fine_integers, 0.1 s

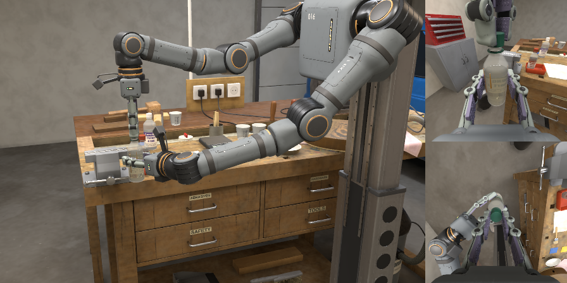R 658 -79 269, 0 0 -100, -22 -98 0, 23. L 659 -79 183, 42 -90 -14, -91 -42 1, 42. Camera 823 1019 571, -32 -90 -30, -94 34 0
65752,-7867,26944,-31225,3462,13,2322,65857,-7939,18310,16467,-10443,14261,4213

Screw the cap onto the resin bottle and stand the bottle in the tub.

65687,-7890,26843,-30593,7200,40,1368,65857,-7937,18405,16451,-10459,14307,3423
